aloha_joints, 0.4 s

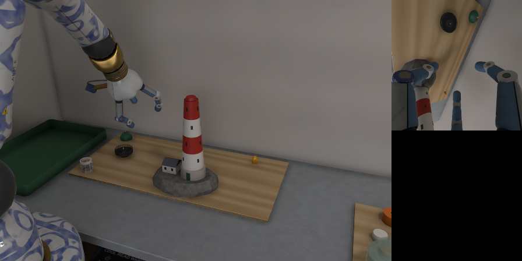R joints 55 14 62 120 -40 26 46, 548 -8 182, 52 -4 -85, 83 -20 52, 79, tips 0 -48 147, 41 24 147, -41 24 147. Torso joints 478. Base. Camera -252 -512 571, 83 35 -44, 38 -92 -2
[0.964, 0.252, 1.080, 2.102, -0.694, 0.449, 0.811, 0.56, 0.000, -0.048, 0.147, 0.041, 0.024, 0.147, -0.041, 0.024, 0.147, 0.478, 0.000, 0.000, 0.000]

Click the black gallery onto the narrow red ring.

[0.646, 0.572, 0.963, 1.860, -0.745, 0.756, 0.822, 0.56, 0.000, -0.048, 0.147, 0.042, 0.024, 0.147, -0.041, 0.024, 0.147, 0.478, 0.000, 0.000, 0.000]
